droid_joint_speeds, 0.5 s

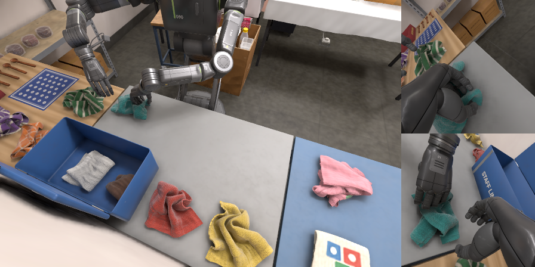R joints 71 66 -67 103 88 -57 -11, 494 -277 907, 0 0 -100, 71 70 0, 56, tips 15 11 124, 21 82 125, 4 82 125, -13 83 122, -28 85 109. L joints 65 1 -69 66 84 -71 -51, 451 -137 809, 0 0 -100, 28 96 0, 26, tips 15 -28 124, 21 -68 126, 4 -70 125, -12 -66 122, -28 -68 109. Torso joints 260. Base. Camera 1020 290 1514, -53 -13 -84, -23 97 0

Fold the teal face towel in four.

[0.00, 0.00, 0.00, 0.00, 0.00, 0.00, 0.00, 0.42, 0.000, 0.000, 0.000, 0.000, 0.000, 0.000, 0.000, 0.000, 0.000, 0.000, 0.000, 0.000, 0.000, 0.000, 0.000, 0.00, 0.00, 0.00, 0.00, 0.00, 0.00, 0.00, 0.85, 0.000, -0.002, 0.001, 0.000, 0.004, 0.000, 0.000, 0.008, 0.001, 0.000, 0.004, 0.000, 0.000, 0.004, 0.000, 0.000, 0.000, 0.000, 0.000]
